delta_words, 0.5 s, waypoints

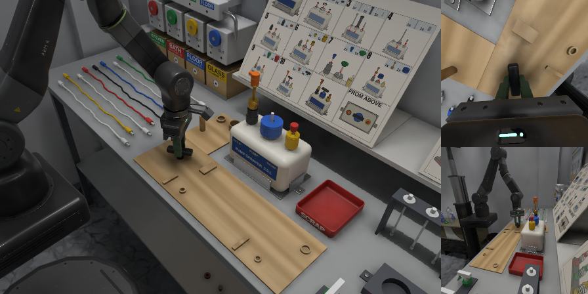R -109 692 807, 0 100 0, -23 0 -97, 21. Base. Camera 1510, 1 65 76, 100 -1 0

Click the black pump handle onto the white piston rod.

R right 51 up 109 near 66 cw 13 close 6 B500500500
